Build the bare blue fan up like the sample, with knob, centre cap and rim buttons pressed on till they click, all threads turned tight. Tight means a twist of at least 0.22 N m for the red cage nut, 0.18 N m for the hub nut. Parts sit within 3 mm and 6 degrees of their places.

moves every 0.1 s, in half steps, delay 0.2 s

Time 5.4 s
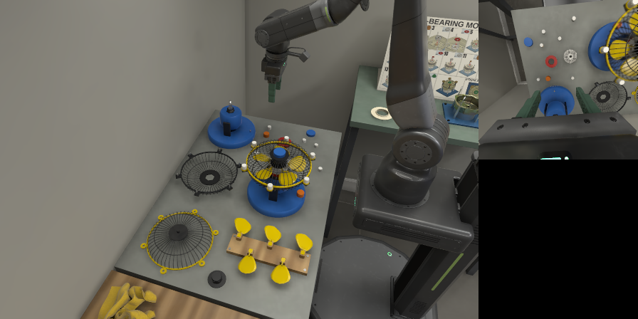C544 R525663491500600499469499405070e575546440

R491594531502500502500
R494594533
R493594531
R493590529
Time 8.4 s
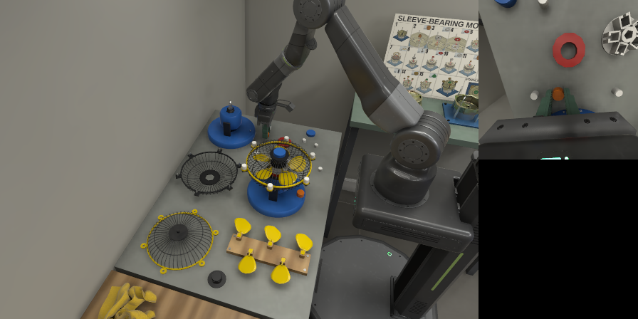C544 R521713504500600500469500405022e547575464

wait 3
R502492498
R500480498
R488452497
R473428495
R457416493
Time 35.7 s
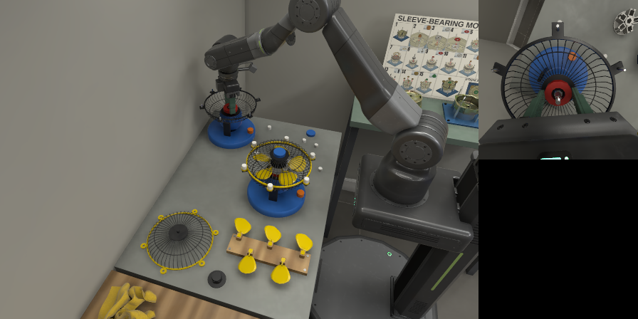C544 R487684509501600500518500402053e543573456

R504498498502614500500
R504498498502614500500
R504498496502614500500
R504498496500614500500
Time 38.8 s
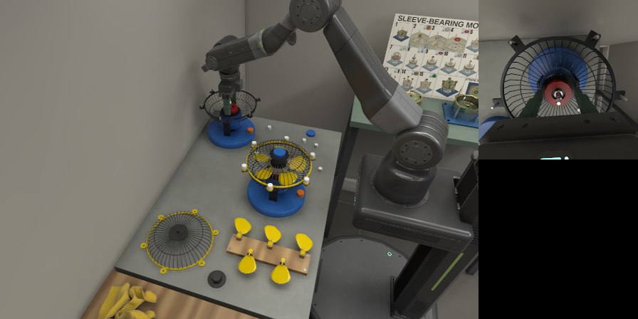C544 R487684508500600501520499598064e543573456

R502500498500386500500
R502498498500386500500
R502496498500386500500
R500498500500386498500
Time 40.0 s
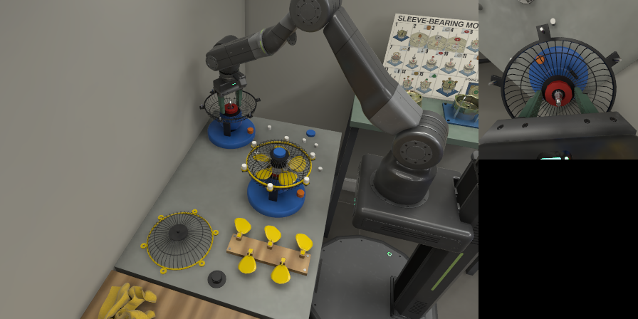C544 R487684509500600501426501433064e543573456

R502500498500386500500
R502498500500386498500
R500498498500386498500
R502498498500388500500
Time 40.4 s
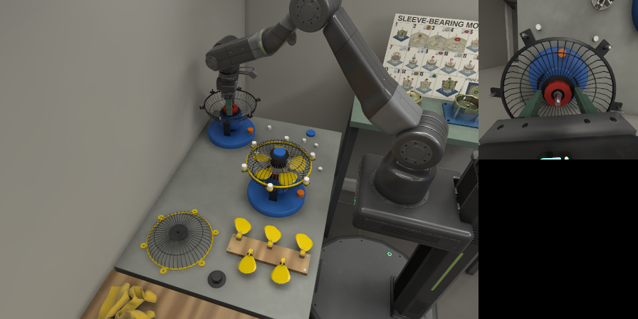C544 R487684508500600501501501400064e543573456

R502498498500388500500
R502498500500386500500
R502498498500386500500
R502498498500386500500
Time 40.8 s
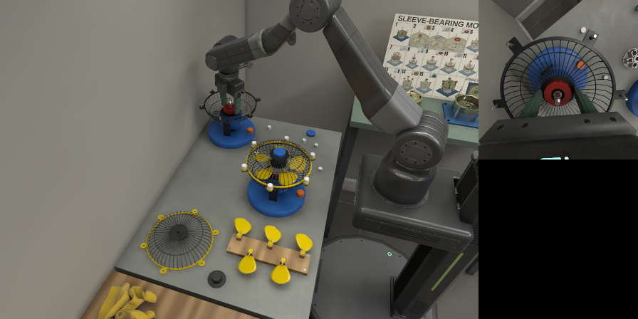C544 R487684508500600500581500441064e543573456

R502498498502386498500
R500498500502386498500
R502498498500386500500
R502498500500394500500
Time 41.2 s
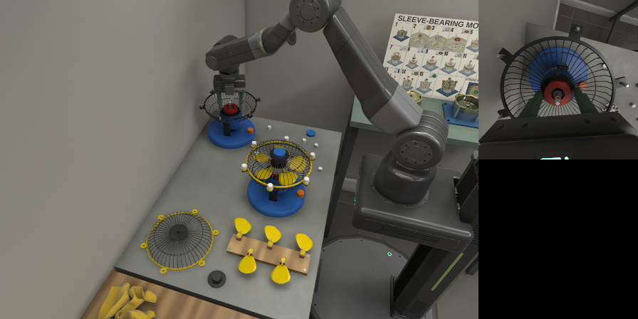C544 R487684508501600501598499521064e543573456

R502498500500432500500
hold
hold
hold
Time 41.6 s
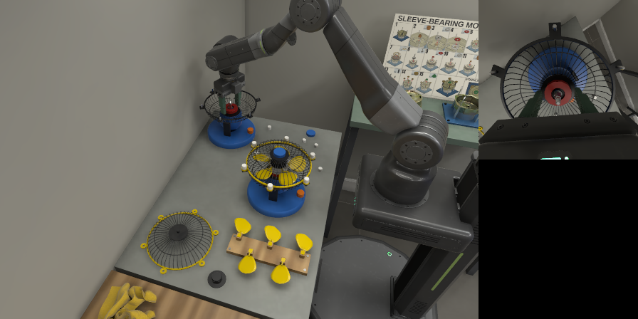C544 R487684509500600501568499574064e543573456

R502498498500500500460
R502498498500500500460
R502498498500500500460
hold
R502498498500500500460
R502498498500500500490
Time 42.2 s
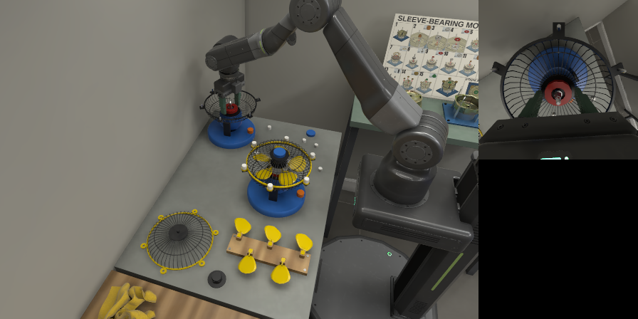C544 R487684508500600501568499574060e543573456

R502498498500500500490
R502498498500500500490
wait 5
R502498498500546500500
R502498498500594502500
R502500498500612502500
R502500500500612502500
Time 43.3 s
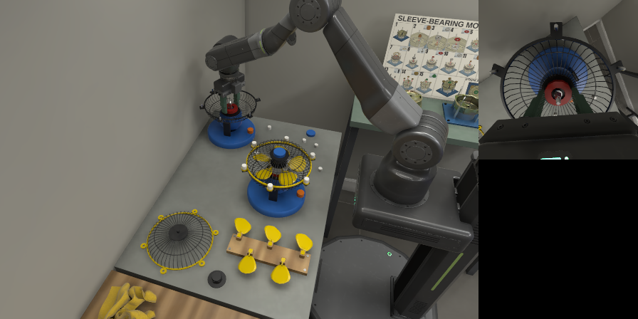C544 R487684508500600501582499557052e543573456

R502498500500614502500
R502500500500614502500
R502500500500614502500
R502498500502614502500
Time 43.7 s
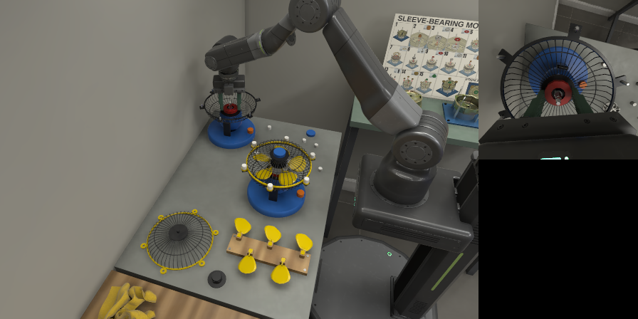C544 R487684508501600501597499477052e543573456

R504498498502614502500
R504498498502614502500
R504498498502614502500
R504498498502614502500
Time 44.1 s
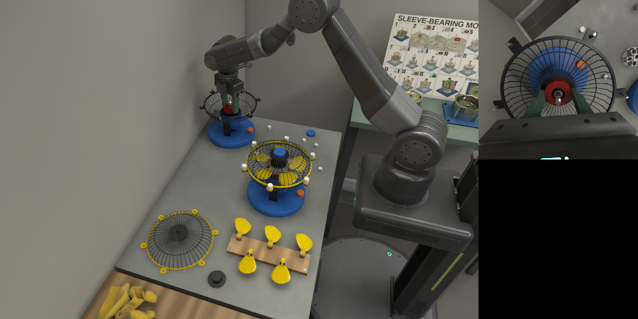C544 R487684508501600500549499413052e543573456

R504498498502614502500
R504498498502614500500
R504498498502614500500
R504498498502614500500
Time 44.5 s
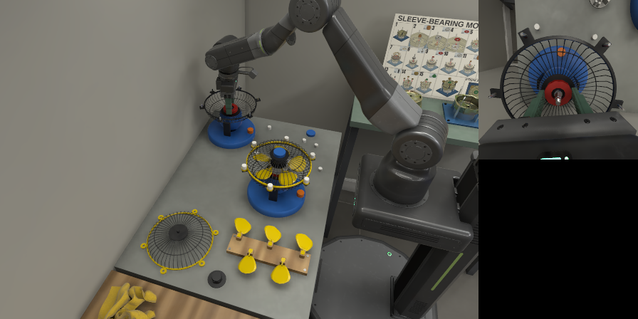C544 R487684509499600500468500405052e543573456

R504498496502614500500
R504498496500614500500
R504498496500614500500
R504498496500614500500
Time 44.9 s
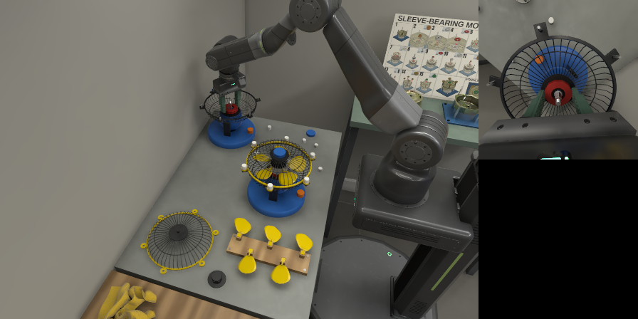C544 R487684509499600501408500461052e543573456

R504498496500614500500
R502498496500614502500
R502498496500614502500
R502498496500614502500
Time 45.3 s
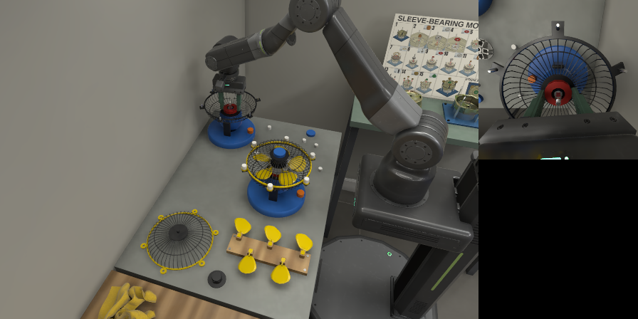C544 R487685509501600501409500542052e543573456

R502498496500614502500
R502498496500614504500
R502498496502614502500
R502498498502606502500
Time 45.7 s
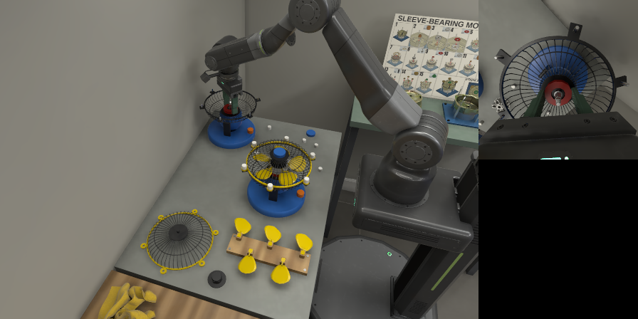C544 R487685509501600500461500592052e543573456

R502498498502566500500
R502498498502526500500
hold
hold
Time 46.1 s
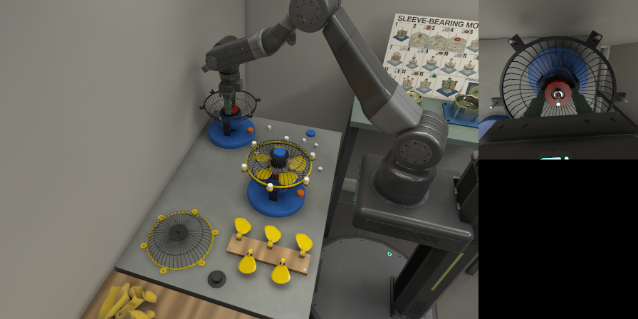C544 R487685509500600500530500595052e543573456

R500498498502498500512
hold
hold
hold
hold
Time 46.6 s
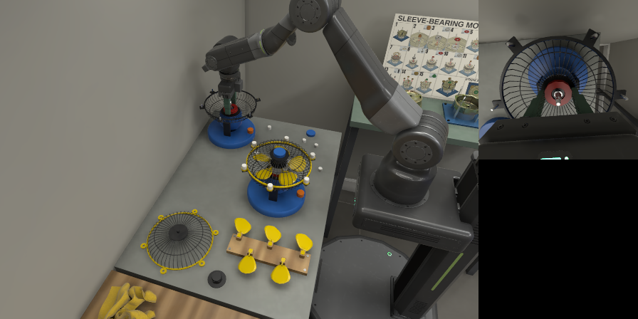C544 R487685509500600500531500595062e543573456

hold
hold
hold
R502498498500454500500
R502498498500408500500
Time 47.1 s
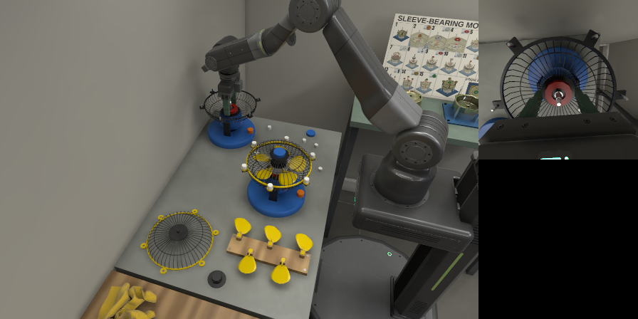C544 R487685508500600501531499595064e543573456

R502498500500388498500
R502498500500386498500
R502500498500386500500
R502500498500386500500
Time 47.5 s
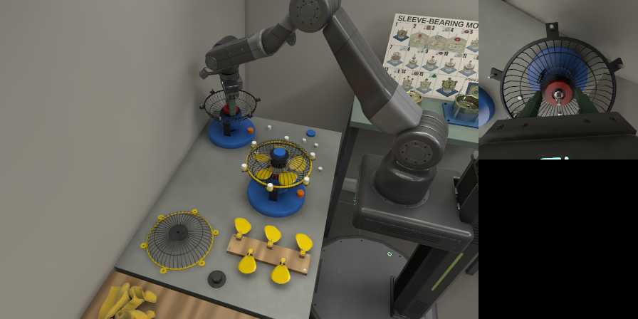C544 R487685509501600501468499595064e543573456

R502498498500386498500
R502498500500386498500
R502498500500386498500
R502498498500388500500
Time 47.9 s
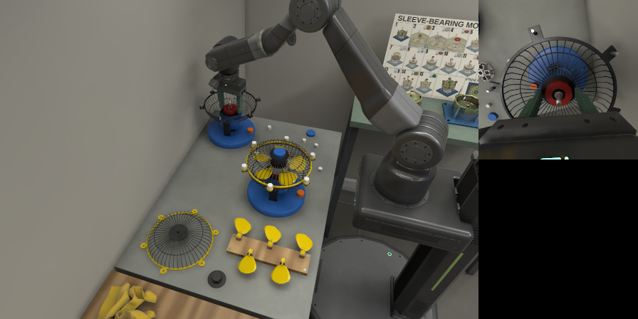C544 R487685508500600501404500530064e543573456

R500498498500388500500
R502498498500386498500
R502498500500386498500
R502498498500386498500
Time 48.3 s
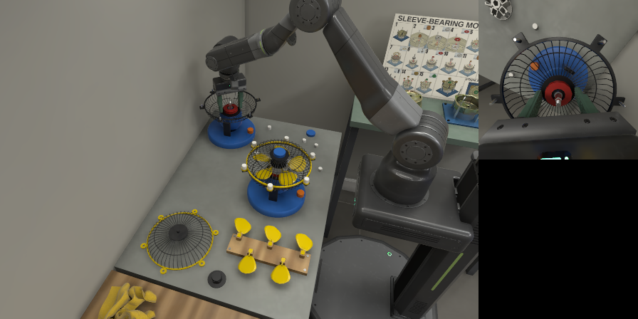C544 R487685508500600501414501449064e543573456

R502498498500386498500
R502498498500386500500
R502498500500386500500
R502498500500386498500
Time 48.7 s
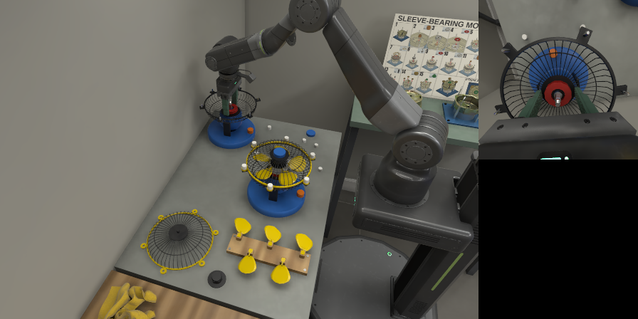C544 R487685508500600501480501402064e543573456

R500498498500386498500
R500500498500386500500
R502498498500386500500
R502498498500386500500
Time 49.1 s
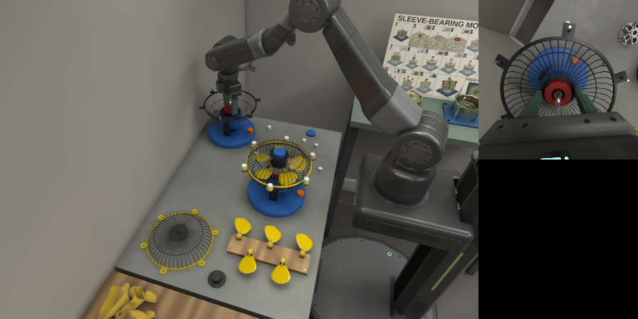C544 R487685509500600501551500414064e543573456

R502498498500386498500
R502498498500386498500
R502498498500386500500
R502498500500386500500
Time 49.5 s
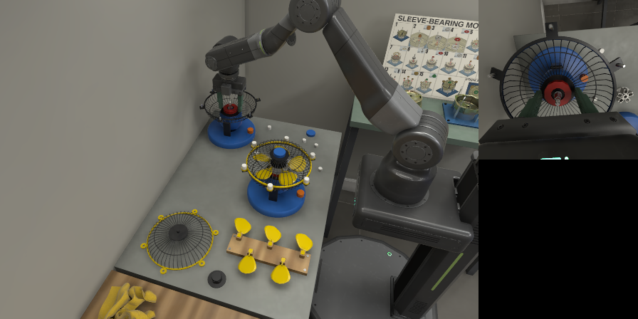C544 R487685508501600500600499491064e543573456

R502498500500388500500
R502498498500394500500
R502498498500432500500
hold
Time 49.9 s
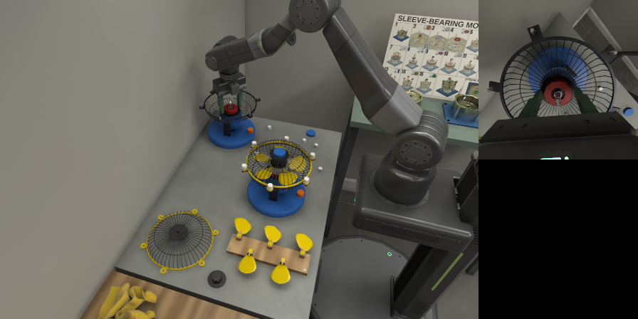C544 R487685508500600501575500566064e543573456

hold
R502498498500500500500
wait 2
R500500500500500500460
R500500500500500500460
R502498498500500500460
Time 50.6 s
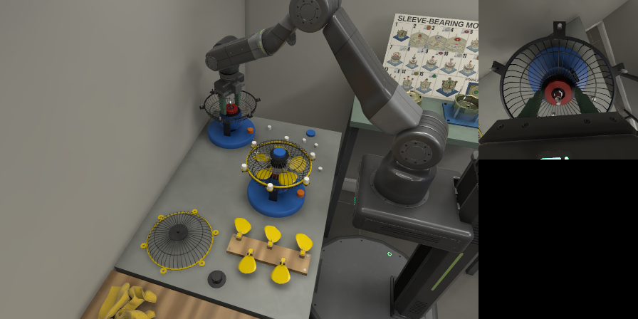C544 R487685508500600500567499574064e543573456

hold
R502498498502500500460
R502498498502500500490
R502498498500500500490
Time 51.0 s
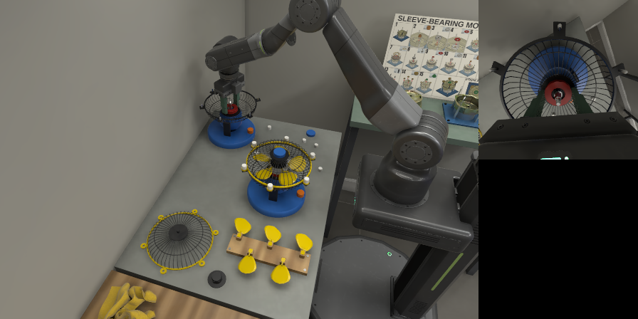C544 R487685508500600501567499574051e543573456

R502498498500500500490
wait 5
R502498498500548500500
R502498498500594502500
R502498498500612502500
R502498498500612502500
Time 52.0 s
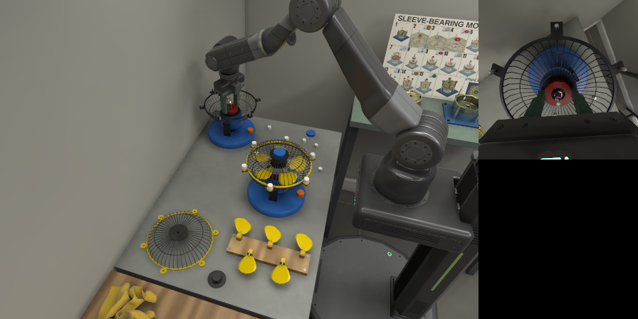C544 R487685508500600501582499557051e543573456

R502498500500614502500
R502498500500614502500
R502498500502614502500
R502498500502614502500
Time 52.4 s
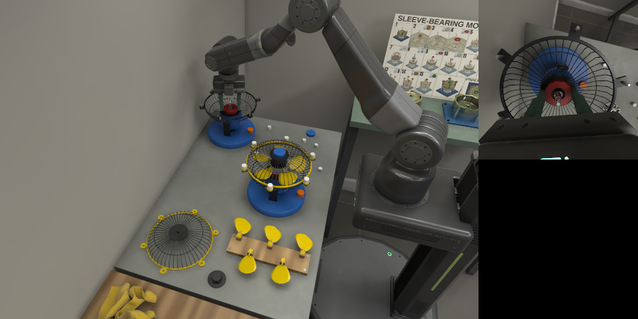C544 R487685508501600500597499478051e543573456

R504498498502614502500
R504498498502614502500
R504498498502614502500
R504498498504614502500
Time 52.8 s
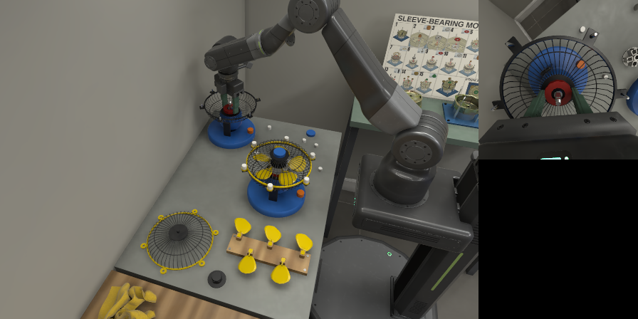C544 R487685508501600500549499413051e543573456

R504498498504614502500
R504498498504616500500
R504498498502614500500
R504498498502614500500
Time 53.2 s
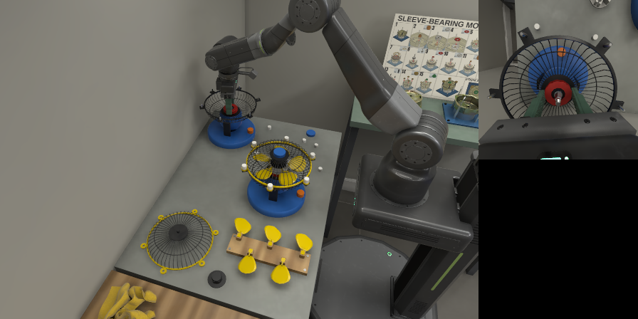C544 R487685509499600500468500405051e543573456

R504498498502614498500
R504498496500614500500
R504498496500614500500
R504498496500614500500
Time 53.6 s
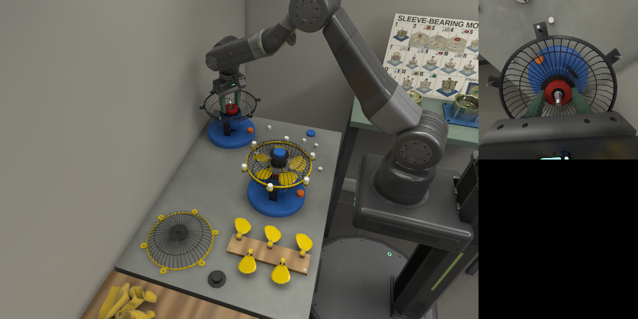C544 R487685509500600501413500451051e543573456

R504498496500614500500
R502498496500614500500
R502498496500614502500
R502498496500614502500
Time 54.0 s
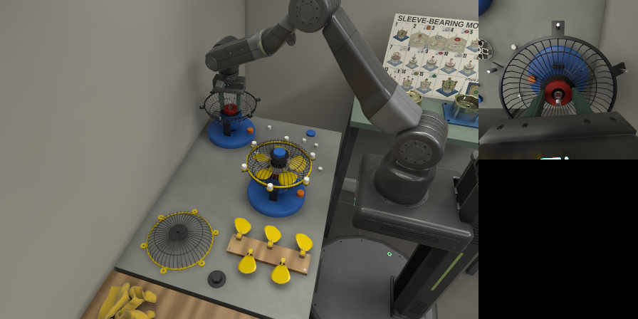C544 R487685509500600501405500532051e543573456

R502498496500614502500
R502498496502614502500
R502498496502614502500
R502498498502606502500
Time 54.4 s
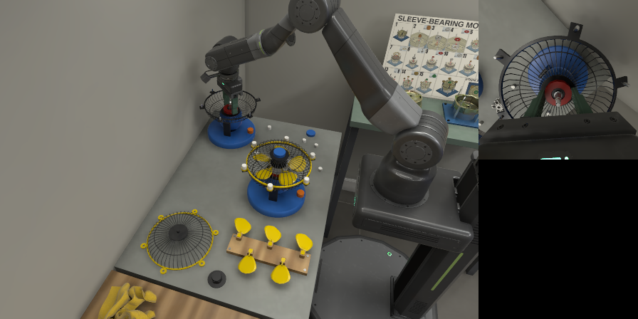C544 R487685509501600500471500596051e543573456

R502498498502568502500
hold
hold
R500498498502500500500
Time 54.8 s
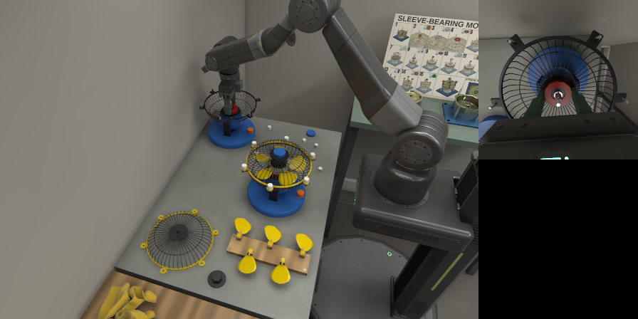C544 R487685509500600500531500595051e543573456

hold
hold
R502498498502500500513
hold
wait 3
